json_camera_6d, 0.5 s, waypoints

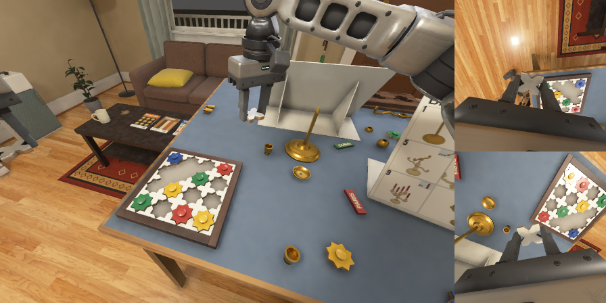R 60 -92 411, -1 74 68, -90 29 -32, 40. L -395 -7 318, 0 74 68, 58 -55 60, 40. Base. Camera 443, 0 -74 -67
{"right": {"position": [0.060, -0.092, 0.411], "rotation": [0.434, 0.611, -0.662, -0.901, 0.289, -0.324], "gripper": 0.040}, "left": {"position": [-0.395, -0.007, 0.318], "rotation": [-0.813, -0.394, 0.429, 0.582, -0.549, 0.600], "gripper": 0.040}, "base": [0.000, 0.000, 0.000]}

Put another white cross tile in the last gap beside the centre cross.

{"right": {"position": [0.060, -0.092, 0.411], "rotation": [0.434, 0.611, -0.662, -0.901, 0.289, -0.324], "gripper": 0.031}, "left": {"position": [-0.252, 0.024, 0.432], "rotation": [-0.617, -0.530, 0.582, 0.787, -0.414, 0.457], "gripper": 0.030}, "base": [0.000, 0.000, 0.000]}
